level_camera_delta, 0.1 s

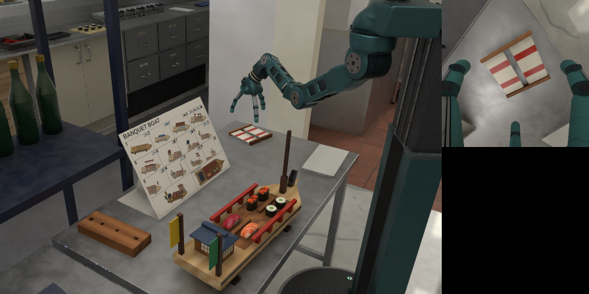R 148 712 1707, 2 100 0, 96 -2 -29, 148, tips 0 -85 153, 73 42 153, -73 42 153. Base. Camera 831, 1 46 89, 100 -2 0

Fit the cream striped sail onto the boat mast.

R502537496500503502500t500500500i500500500m500500500 B500500500
